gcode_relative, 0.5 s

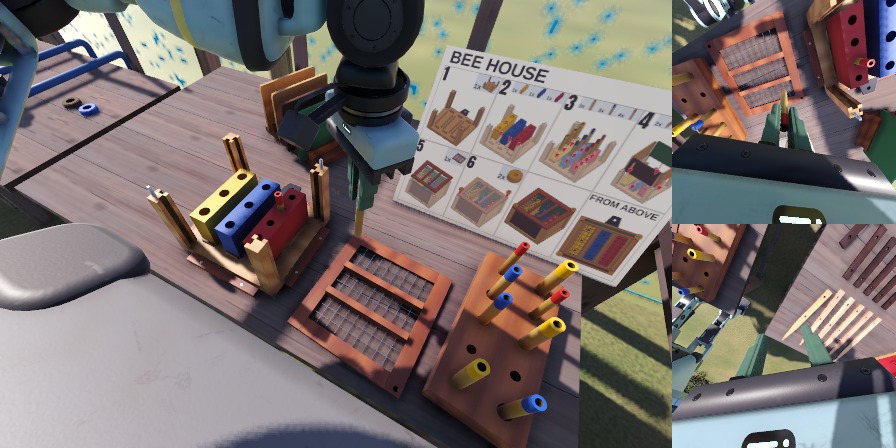R 440 -368 302, 0 0 -100, 70 -72 0, 48. L 442 137 199, 0 -1 -100, 59 81 -1, 11. Base. Head 29 52. Camera 189 36 479, 55 30 -78, 48 -88 0

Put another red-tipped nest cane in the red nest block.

T2 G91 G1 X26.4 Y105.7 Z0.5 A-0.2 B-0.3 C17.4 S6.9
